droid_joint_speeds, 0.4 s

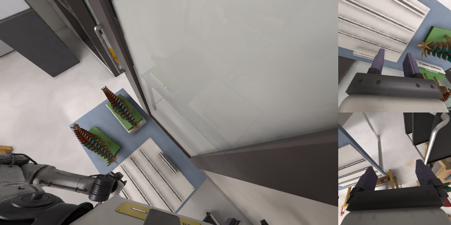R joints -66 21 19 133 -149 87 -139, -23 -370 244, -30 7 -95, -62 -77 14, 94. L joints 2 64 -89 144 4 -80 67, 58 243 262, 0 0 -100, 37 93 0, 47. Torso joints 743. Camera 215 13 981, 36 9 -93, 24 -97 0

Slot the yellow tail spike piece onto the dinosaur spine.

done
